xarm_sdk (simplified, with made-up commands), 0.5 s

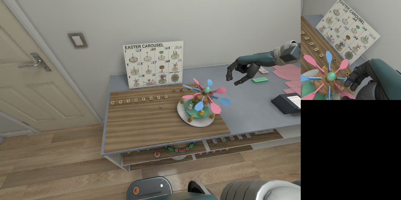R 422 -414 304, -3 9 -100, 94 33 1, 17, tips 15 31 124, 23 63 125, 6 62 125, -10 40 66, -21 39 59. Base. Camera 125 -18 618, 61 -9 -78, -15 -99 0
arm.set_servo_cartesian([422.3, -414.3, 304.2, 179.6, -5.4, 109.4])
arm.set_gripper_position(147)
arm.move_thumb(15.3, 30.9, 124.1)
arm.move_index(23.4, 62.5, 125.5)
arm.move_middle(6.2, 62.4, 125.0)
arm.move_ring(-9.6, 40.1, 65.6)
arm.move_little(-21.3, 39.2, 59.4)
base.move(0.0, 0.0, 0.0)

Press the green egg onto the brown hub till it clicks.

arm.set_servo_cartesian([417.3, -416.6, 308.4, 180.2, -6.0, 107.1])
arm.set_gripper_position(146)
arm.move_thumb(15.4, 30.6, 124.1)
arm.move_index(23.3, 62.6, 125.4)
arm.move_middle(6.2, 62.5, 125.0)
arm.move_little(-21.1, 39.1, 60.0)
base.move(0.1, 0.1, 0.0)
